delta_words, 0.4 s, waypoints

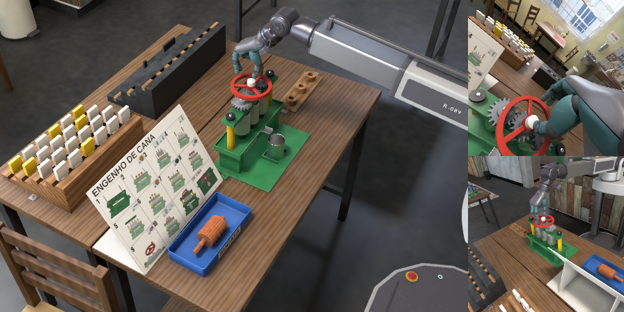R 35 1010 1391, 0 100 0, -86 0 51, 41, tips 15 19 124, 24 75 123, 7 75 123, -8 32 78, -18 32 71. Base. Camera 1324, 0 70 71, 100 0 0

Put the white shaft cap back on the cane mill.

R right 16 down 15 near 9 tipaway 0 close 1t500501498i500500500m500500500r500500499l500500500 B500500500
